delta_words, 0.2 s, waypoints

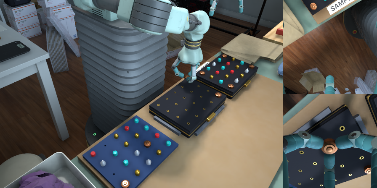R 193 564 775, 0 100 0, 95 0 -31, 21, tips 0 -20 132, 16 9 132, -16 8 132. L 355 357 1015, 0 100 0, -70 0 -72, 142, tips 0 82 147, 71 -41 147, -71 -41 147. Base. Camera 661, 0 64 76, 100 -1 0

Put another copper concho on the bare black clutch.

R right 17 down 1 away 17 ccw 11 close 15t500502499i497498498m502499498 L tipaway 0 B500500500
